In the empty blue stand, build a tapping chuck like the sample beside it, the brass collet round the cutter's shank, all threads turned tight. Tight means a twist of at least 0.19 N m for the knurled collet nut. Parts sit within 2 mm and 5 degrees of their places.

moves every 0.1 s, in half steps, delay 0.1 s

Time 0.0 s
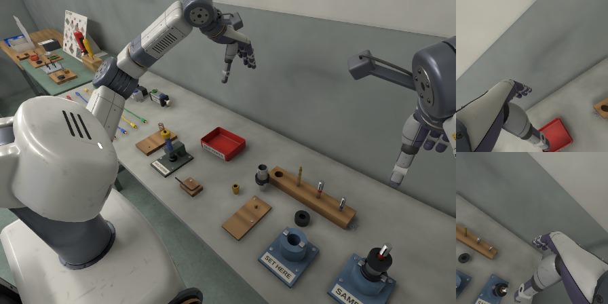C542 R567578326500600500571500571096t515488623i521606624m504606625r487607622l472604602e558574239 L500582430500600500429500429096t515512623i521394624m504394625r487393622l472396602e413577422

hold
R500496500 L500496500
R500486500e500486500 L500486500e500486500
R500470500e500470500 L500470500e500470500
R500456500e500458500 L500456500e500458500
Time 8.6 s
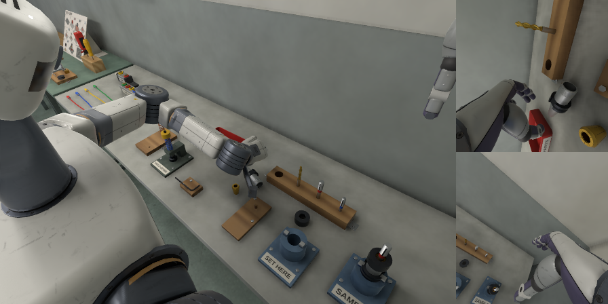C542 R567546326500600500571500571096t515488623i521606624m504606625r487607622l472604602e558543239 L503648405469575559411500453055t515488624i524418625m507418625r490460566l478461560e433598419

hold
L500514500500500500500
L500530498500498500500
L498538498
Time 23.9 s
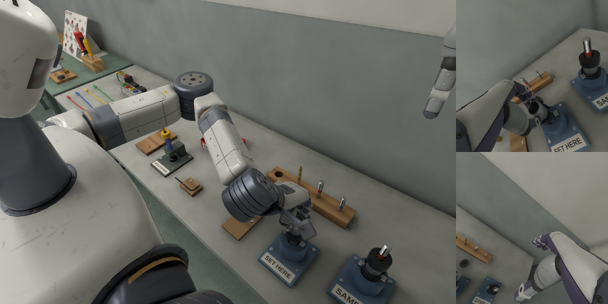C542 R567546326500600500571500571096t515488623i521606624m504606625r487607622l472604602e558543239 L527634335509600501429508430022t515472624i524433625m506438624r490457556l478458551e471581393

L500518500e497532496
L498516500e496530499
L498508500
L500502500
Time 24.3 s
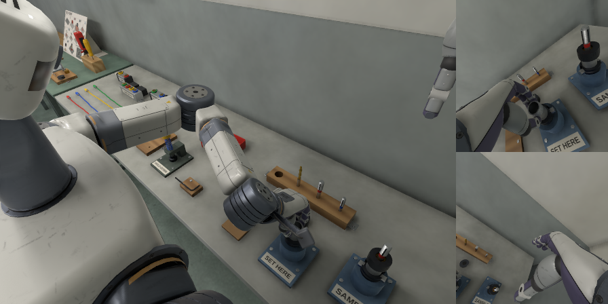C542 R567546326500600500571500571096t515488623i521606624m504606625r487607622l472604602e558543239 L527639335509600501429508430022t515472624i524433625m506438624r490457556l478458551e470589393

hold
Lt501483495i498514496m500502501
hold
L500500500t501491498i499507498m500501500
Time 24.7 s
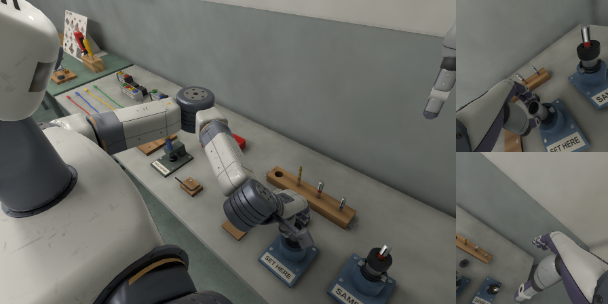C542 R567546326500600500571500571096t515488623i521606624m504606625r487607622l472604602e558543239 L527639335510600501429508430022t515472624i524433625m506438625r490457556l478458551e470589393

Lt501500500i499500500m500500499
L498498500t501502500i500497500m500498499
Lt501504500i500496500m500496499
Lt500509500i500491500m500489500r500501502l500501501
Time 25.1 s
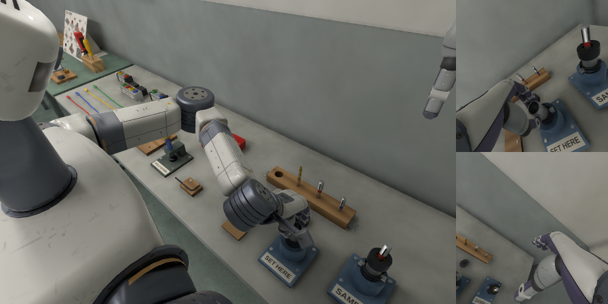C542 R567546326500600500571500571096t515488623i521606624m504606625r487607622l472604602e558543239 L526639335510600501429508430025t515474624i524430625m506436624r490457556l478458551e470589393

Li500492500m500489501r500503503l501502505
Li500496500r500502506l500501503
Lr500501504l501502505
Li500502500l500500503
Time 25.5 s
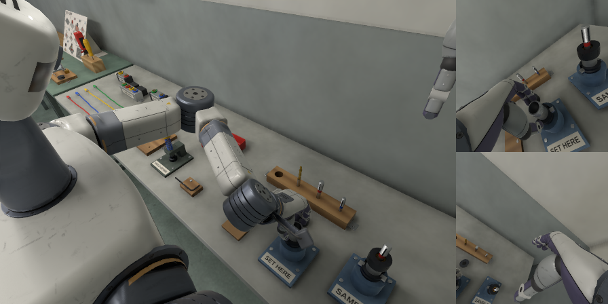C542 R567546326500600500571500571096t515488623i521606624m504606625r487607622l472604602e558543239 L526639335510600501429508430043t515482624i524423625m506425625r490460561l478459555e470589393

L500498500500502500500m500499500r500500502
L500482500500510500500r500500502l500500502
L500464500500518502500t500499500r500500504l501501503
L496462509500528502500t500494500i499502500m500503500r500500503l501501502
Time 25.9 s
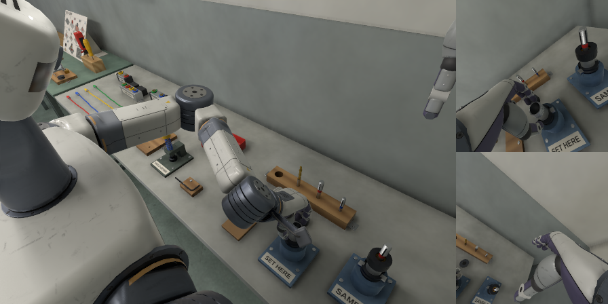C542 R567546326500600500571500571096t515488623i521606624m504606625r487607622l472604602e558543239 L527636335509600501425508435043t515482624i524425625m506424625r490460564l478460558e469586395

L487474519499532504500t500499500i499500500m500500501
L473492542499534504500t500493499i500504499m500504499l500500499
L461508561501534504500t500501500i500501500m500501500l500501500e421488576
L448522579500534502500m500501500e396494583
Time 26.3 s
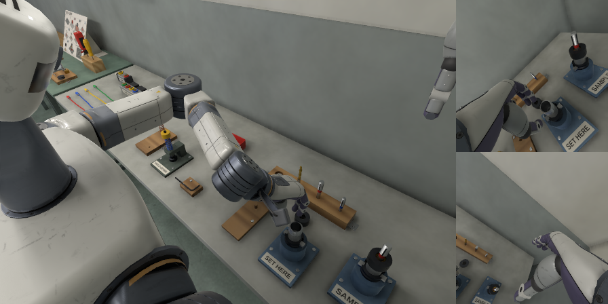C542 R567546326500600500571500571096t515488623i521606624m504606625r487607622l472604602e558543239 L522633343507600499411505455035t515477624i524427625m506427625r490460566l478461559e458583407

L441528587500534502500l500500501e377500583
L438532591501534504500e366500575
L440532589501534504500e363494561
L440530591501534504500e360488547
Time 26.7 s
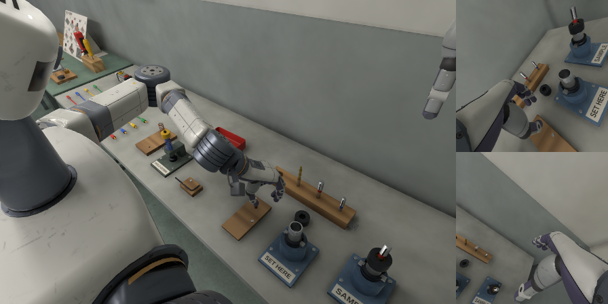C542 R567546326500600500571500571096t515488623i521606624m504606625r487607622l472604602e558543239 L509639361504600499403504478038t515480624i523427625m506427625r490460566l478461560e432582422

L440530591500534502500e362488533
L444530588500534502500e372486521
L447528582502534502500e392482509
L456526568502534502500e415476504
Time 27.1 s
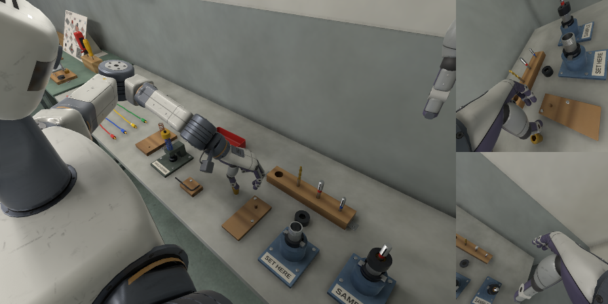C542 R567546326500600500571500571096t515488623i521606624m504606625r487607622l472604602e558543239 L499645377502600498400502499038t515480624i523427625m506427625r490460566l478461560e411580427

L466526554503534504500
L480524534503530504500
L490522520502526502500
L496514509
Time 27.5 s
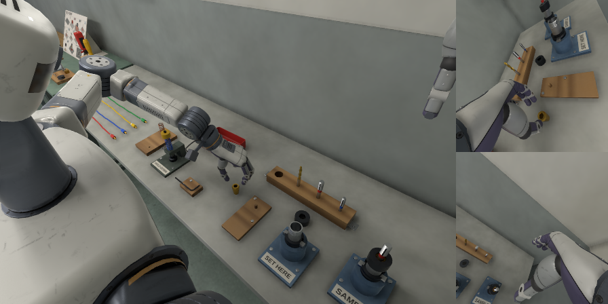C542 R567546326500600500571500571096t515488623i521606624m504606625r487607622l472604602e558543239 L492650387500600500402501521038t515480624i523427625m506427625r490460566l478461560e398576427

L498506502500506500500
hold
hold
L500500500
L500508500
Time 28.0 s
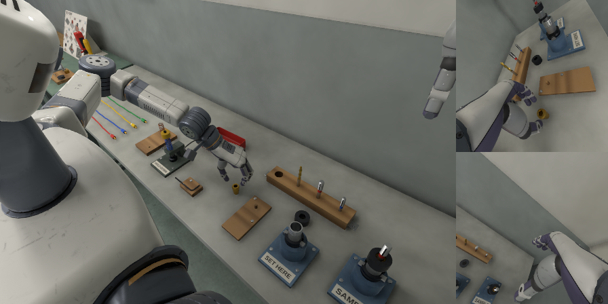C542 R567546326500600500571500571096t515488623i521606624m504606625r487607622l472604602e558543239 L492651387500600500403500526038t515480624i523427625m506427625r490460566l478461560e398576427

L500520500500500502500
L500528498
L500530498
L500528500t500498500i500501500m500501500
